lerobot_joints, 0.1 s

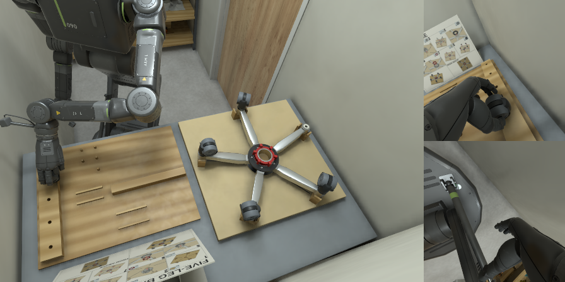R joints -22 4 -2 58 6 -66 60, -42 -211 488, -65 53 -54, 3 -69 -72, 96, tips 15 -12 123, 21 106 124, 4 106 125, -12 107 122, -28 104 102. L joints 66 15 -88 93 28 -87 114, 507 -8 900, 11 -21 -97, -88 -48 0, 56, tips 15 -11 124, 24 -82 125, 6 -82 125, -10 -40 66, -21 -40 59. Torso joints 362. Base. Camera 817 523 1776, -55 -1 -84, -18 98 11
{"right_j1.pos": -21.5, "right_j2.pos": 4.3, "right_j3.pos": -2.4, "right_j4.pos": 57.9, "right_j5.pos": 5.8, "right_j6.pos": -66.1, "right_j7.pos": 60.1, "right_grip.pos": 100, "right_thumb_x.pos": 15.1, "right_thumb_y.pos": -12.1, "right_thumb_z.pos": 123.1, "right_index_x.pos": 21.1, "right_index_y.pos": 105.7, "right_index_z.pos": 124.2, "right_middle_x.pos": 4.0, "right_middle_y.pos": 106.4, "right_middle_z.pos": 125.3, "right_ring_x.pos": -12.5, "right_ring_y.pos": 106.7, "right_ring_z.pos": 121.6, "right_little_x.pos": -28.0, "right_little_y.pos": 104.4, "right_little_z.pos": 102.2, "left_j1.pos": 66.3, "left_j2.pos": 14.9, "left_j3.pos": -88.3, "left_j4.pos": 92.5, "left_j5.pos": 27.5, "left_j6.pos": -86.5, "left_j7.pos": 113.8, "left_grip.pos": 59, "left_thumb_x.pos": 14.8, "left_thumb_y.pos": -11.2, "left_thumb_z.pos": 124.1, "left_index_x.pos": 23.9, "left_index_y.pos": -82.5, "left_index_z.pos": 125.3, "left_middle_x.pos": 6.2, "left_middle_y.pos": -82.2, "left_middle_z.pos": 125.3, "left_ring_x.pos": -9.7, "left_ring_y.pos": -40.3, "left_ring_z.pos": 65.8, "left_little_x.pos": -21.0, "left_little_y.pos": -39.5, "left_little_z.pos": 59.2, "t1.pos": 361.6, "forward.pos": 0.0, "left.pos": 0.0, "turn_left.pos": 0.0}

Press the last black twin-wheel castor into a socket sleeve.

{"right_j1.pos": -21.5, "right_j2.pos": 4.3, "right_j3.pos": -2.4, "right_j4.pos": 57.8, "right_j5.pos": 5.8, "right_j6.pos": -66.1, "right_j7.pos": 60.0, "right_grip.pos": 100, "right_thumb_x.pos": 14.9, "right_thumb_y.pos": -12.0, "right_thumb_z.pos": 123.1, "right_index_x.pos": 21.1, "right_index_y.pos": 105.6, "right_index_z.pos": 124.3, "right_middle_x.pos": 3.9, "right_middle_y.pos": 106.3, "right_middle_z.pos": 125.3, "right_ring_x.pos": -12.6, "right_ring_y.pos": 106.7, "right_ring_z.pos": 121.6, "right_little_x.pos": -28.2, "right_little_y.pos": 104.3, "right_little_z.pos": 102.2, "left_j1.pos": 65.6, "left_j2.pos": 14.8, "left_j3.pos": -88.6, "left_j4.pos": 91.8, "left_j5.pos": 26.8, "left_j6.pos": -85.7, "left_j7.pos": 113.9, "left_grip.pos": 58, "left_thumb_x.pos": 14.9, "left_thumb_y.pos": -11.3, "left_thumb_z.pos": 124.1, "left_index_x.pos": 23.7, "left_index_y.pos": -82.9, "left_index_z.pos": 125.3, "left_middle_x.pos": 6.3, "left_middle_y.pos": -82.5, "left_middle_z.pos": 125.3, "left_ring_x.pos": -9.8, "left_ring_y.pos": -39.8, "left_ring_z.pos": 65.2, "left_little_x.pos": -20.8, "left_little_y.pos": -39.5, "left_little_z.pos": 59.4, "t1.pos": 361.6, "forward.pos": 0.0, "left.pos": -0.1, "turn_left.pos": 0.0}
